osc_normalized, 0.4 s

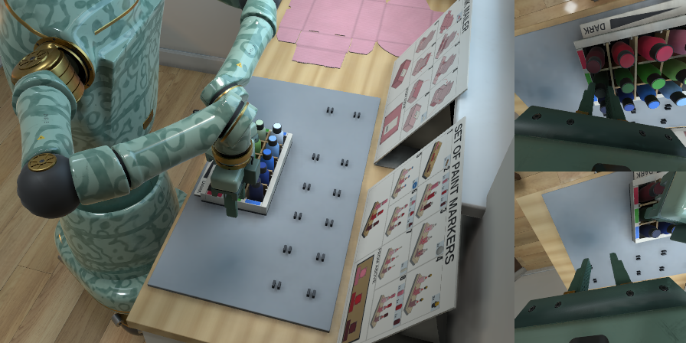R 486 -292 168, 0 0 -100, 0 100 0, 36. L 444 -158 84, 10 -6 -99, 42 91 -1, 20. Base. Camera 718 -927 983, -19 65 -74, 96 28 -1

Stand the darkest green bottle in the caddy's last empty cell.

[0.000, 0.000, 0.000, 0.000, 0.000, 0.000, 0.35, 0.000, 0.001, -0.018, 0.000, 0.000, 0.000, 0.71, 0.000, 0.000, 0.000]
